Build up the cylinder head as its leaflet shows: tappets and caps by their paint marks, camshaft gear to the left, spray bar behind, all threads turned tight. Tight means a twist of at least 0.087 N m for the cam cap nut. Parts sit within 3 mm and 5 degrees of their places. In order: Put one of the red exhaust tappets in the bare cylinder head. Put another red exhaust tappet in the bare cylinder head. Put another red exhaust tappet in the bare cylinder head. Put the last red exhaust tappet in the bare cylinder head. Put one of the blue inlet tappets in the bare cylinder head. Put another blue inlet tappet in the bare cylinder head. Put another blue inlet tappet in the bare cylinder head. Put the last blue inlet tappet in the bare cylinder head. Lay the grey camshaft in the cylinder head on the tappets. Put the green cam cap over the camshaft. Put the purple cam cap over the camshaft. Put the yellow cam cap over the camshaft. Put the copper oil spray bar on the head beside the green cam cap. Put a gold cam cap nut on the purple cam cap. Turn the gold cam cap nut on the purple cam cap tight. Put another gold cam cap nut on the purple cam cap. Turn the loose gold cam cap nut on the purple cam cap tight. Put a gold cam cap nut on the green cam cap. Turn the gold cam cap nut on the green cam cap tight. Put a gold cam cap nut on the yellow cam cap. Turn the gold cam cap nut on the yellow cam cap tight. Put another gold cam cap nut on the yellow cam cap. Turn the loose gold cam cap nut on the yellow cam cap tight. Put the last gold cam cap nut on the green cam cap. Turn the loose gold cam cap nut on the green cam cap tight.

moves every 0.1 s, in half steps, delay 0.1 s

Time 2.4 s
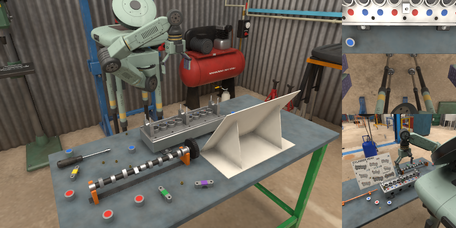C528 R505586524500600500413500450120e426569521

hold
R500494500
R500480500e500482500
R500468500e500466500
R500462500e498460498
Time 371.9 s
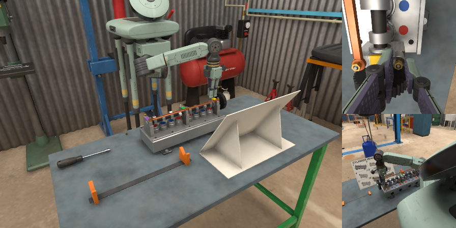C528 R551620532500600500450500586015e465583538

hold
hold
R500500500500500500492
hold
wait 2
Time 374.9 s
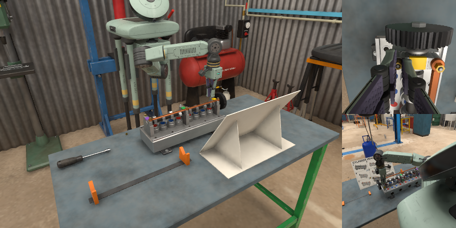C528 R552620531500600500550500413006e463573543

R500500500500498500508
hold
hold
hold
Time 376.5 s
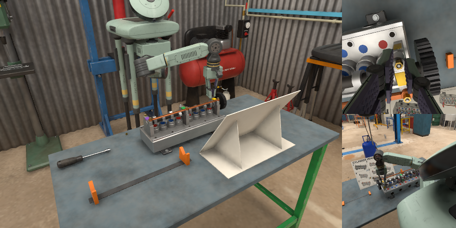C528 R552621531500600500593500538014e465584537

R500500500500392500500e500502500
R500498500498394500500e500496502
R500500500500394500500e500496502
R500500500500394500500
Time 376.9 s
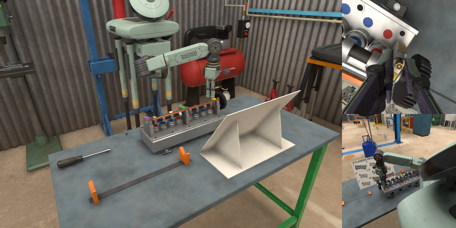C528 R552620531500600500540500592014e465585537

R498500500500394500500e500500500
R500500500500408500500e498494502
R498500500500426500500
R498500502500454500500
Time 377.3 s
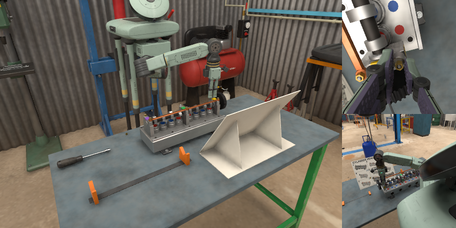C528 R551620531500600500469500595014e465584538

hold
hold
R500500500500500500492
hold
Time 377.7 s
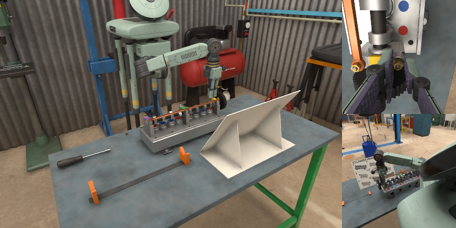C528 R551620532500600500450500587014e465585537

hold
hold
hold
hold
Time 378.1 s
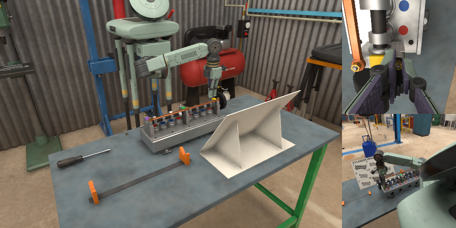C528 R551621532500600500450500587007e465585537

R500500500500502502500
R500500500500520502500
R502500500500546500500
R502500500500574500500
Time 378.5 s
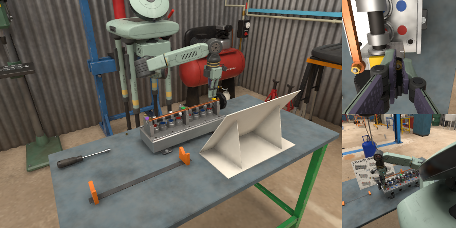C528 R551621532499600500459500591007e465585537

R502500500500594500500
R502500498498602500500
R502500498498606500500
R502500498498608500500e496472513
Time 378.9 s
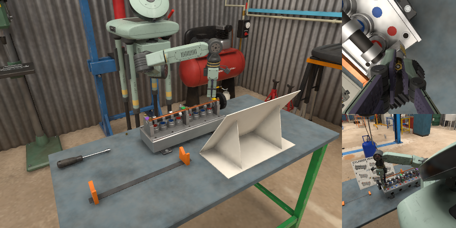C528 R552621532499600500524500597007e464579540

R502500498498606498500e499490504
R502500498498608498500e498500500
R502500498498606500500e500504498
R502500498500606500500
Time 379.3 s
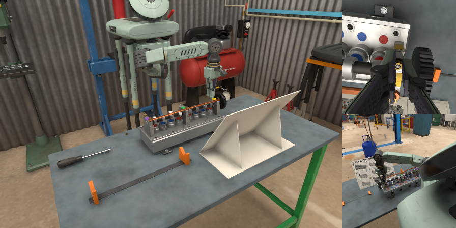C528 R552621531500600500585500553007e464576541

R500500498500608500500e500500500
R500500498498604500500e500502500
R500500498498608500500e501512494
R500500498498606500500
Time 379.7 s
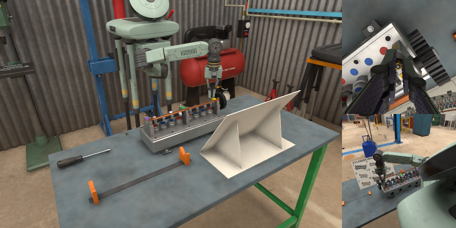C528 R552621531499600500598501479007e464576541

R500500498500604500500e498500500
R500500498500592500500e500504498
R500500498500576500500
R500500500498546500500
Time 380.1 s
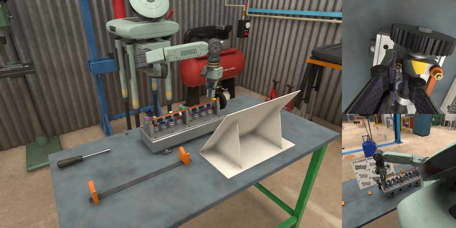C528 R552621531500600501562501422007e464576541

hold
hold
hold
R500500500500500500508
hold
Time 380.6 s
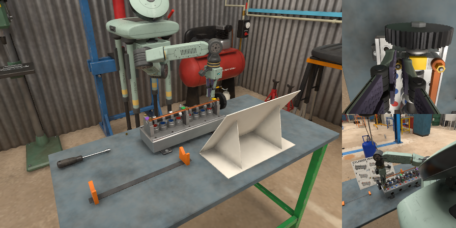C528 R552621531499600500550500413007e464574542

hold
hold
R500500500500490500500
R500500500500466500500
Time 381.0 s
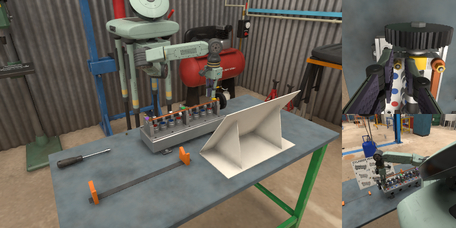C528 R552621531499600500550500413015e464574542

R498500500500440500500
R498500500500414500500
R500498500500400500500e507540482
R502500502500396500500
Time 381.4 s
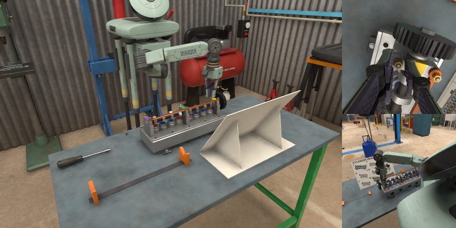C528 R551621531500600500580500440015e464578540

R500502500500396500500
R500500500500394500500e505516493
R500500500500392502500e502504498
R500500500500394502500e502500500
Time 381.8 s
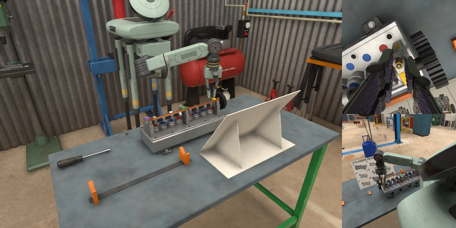C528 R552621531500600500599500511015e465584537

R500500500500394500500e498494502
R500500500500394500500
R500500500500394500500e500500500
R500500500500392500500e500500500
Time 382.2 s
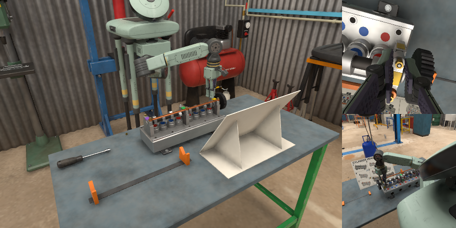C528 R552620531500600500565500576015e465584537

R500498500500392500500e500500500
R498500500500394502500e500496502
R500502500500400502500
R500500500500414500500
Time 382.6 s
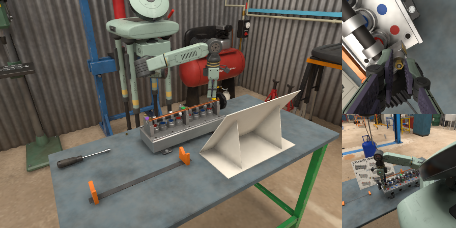C528 R552621531500600500494500600015e465584537

R500500502502440500500e498500500
R498500502500468500500
hold
R500500500
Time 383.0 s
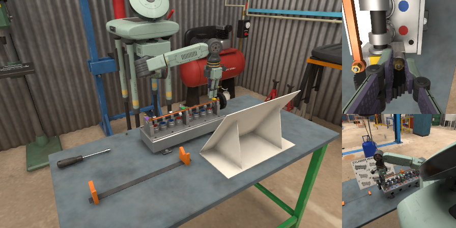C528 R551621531500600500450500587015e465584537

hold
R500500500500502500492
hold
R500500500500500500500
